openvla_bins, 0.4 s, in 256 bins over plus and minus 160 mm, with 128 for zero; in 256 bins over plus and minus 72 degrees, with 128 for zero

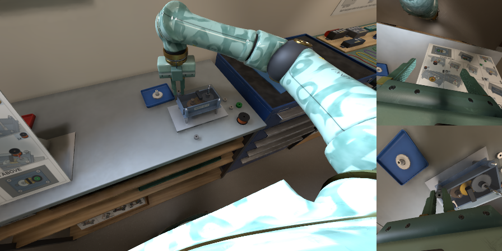R -35 -126 515, 0 57 82, 100 -5 4, 16. L -422 26 190, 1 57 82, -94 29 -19, 110. Base. Head -21 55. Camera 1277, 0 -57 -82

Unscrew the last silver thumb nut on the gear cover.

128 128 128 128 76 54 20 128 128 128 128 128 128 255 128 128 128 128 128
